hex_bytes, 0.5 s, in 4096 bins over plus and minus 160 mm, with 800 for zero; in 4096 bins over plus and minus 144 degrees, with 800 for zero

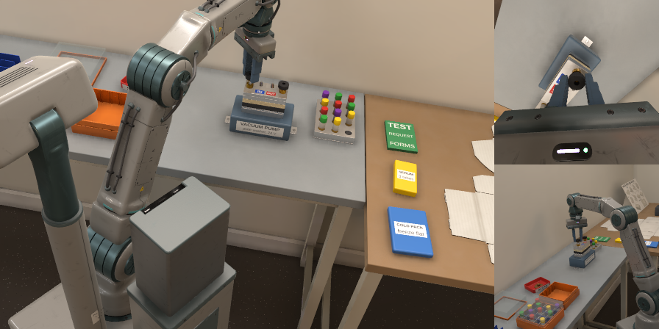R 79 770 1095, 0 100 -1, -53 1 85, 26. Base. Camera 931, 6 70 71, 100 -9 0

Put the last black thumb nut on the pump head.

7FF7FD870800800800D62800800800
